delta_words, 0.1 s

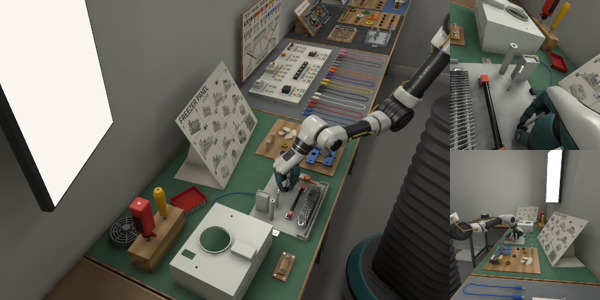R 178 912 877, 5 99 -13, -95 0 -31, 5, tips 15 32 124, 16 59 125, 7 45 63, -10 43 56, -22 41 51. Base. Camera 927, -2 64 76, 100 3 0

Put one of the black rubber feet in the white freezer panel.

R right 0 tipaway 0 close 5t501507498i501494498m500500500r500499500l501500500 B500500500
